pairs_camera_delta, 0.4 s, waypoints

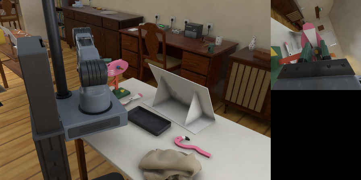R -166 -178 1497, 99 -12 -7, -13 -81 -57, 28. Base. Camera 1556, 1 -88 -47

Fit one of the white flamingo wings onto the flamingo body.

position x=+6 y=+3 z=-6 rotation rx=+1.9 ry=+0.8 rz=-1.5 grip=-28 | base forward=+0 left=+0 turn_left=+0.0
